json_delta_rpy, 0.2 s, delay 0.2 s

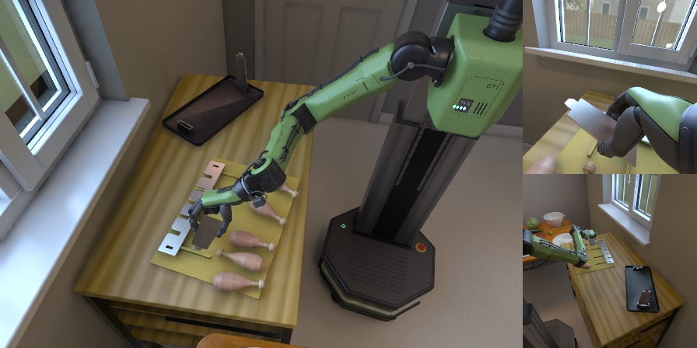R 532 -556 104, 47 -15 -87, 8 -97 21, 47, tips 15 16 124, 24 77 125, 7 79 125, -11 42 56. Base. Camera 970 -267 913, -62 -20 -76, -32 95 1

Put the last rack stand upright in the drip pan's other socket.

{"arm": {"position": {"x": 3.1, "y": 0.2, "z": 2.2}, "rotation": {"roll": 0.6, "pitch": -3.0, "yaw": 0.6}, "grip": 0.34}}
